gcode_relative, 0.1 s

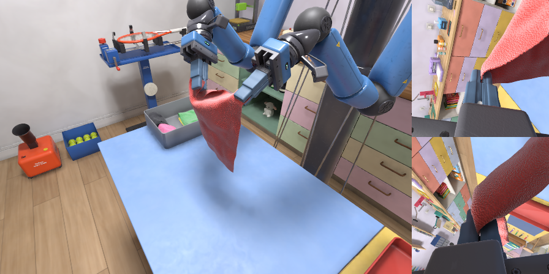R 572 -56 358, 44 60 -67, -80 -6 -59, 7. L 556 90 382, 88 3 -47, -47 -11 -88, 2. Base. Camera 850 402 607, -42 -66 -62, -83 56 -3

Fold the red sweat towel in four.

T1 G91 G1 X-0.7 Y-0.2 Z-0.3 A0.0 B0.0 C0.0 S39.9
T2 G91 G1 X0.0 Y0.0 Z0.0 A0.0 B0.0 C0.0 S0.2
